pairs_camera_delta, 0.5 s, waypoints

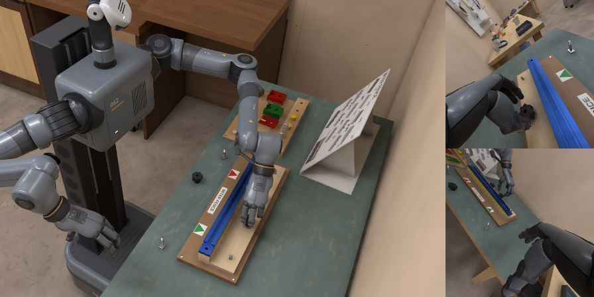R -329 232 1161, -6 71 70, 99 11 -2, 96, tips 17 -13 122, 29 106 123, 6 107 125, -18 107 121. L 82 195 1390, -6 71 70, 22 -68 70, 42, tips 17 -17 124, 26 -76 125, 6 -76 125, -13 -40 67. Camera 1179, 6 -71 -70

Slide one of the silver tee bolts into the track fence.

R: position x=+0 y=+0 z=+0 thumb thumb_x=+0 thumb_y=+0 thumb_z=+0 index index_x=+0 index_y=+0 index_z=+0 middle middle_x=+0 middle_y=+0 middle_z=+0 ring ring_x=+0 ring_y=+0 ring_z=+0 | L: position x=+20 y=-40 z=+3 rotation rx=+0.0 ry=+3.9 rz=+3.4 grip=-11 thumb thumb_x=+0 thumb_y=-5 thumb_z=+0 index index_x=+0 index_y=+5 index_z=+0 middle middle_x=+0 middle_y=+7 middle_z=+0 ring ring_x=+0 ring_y=+0 ring_z=+0
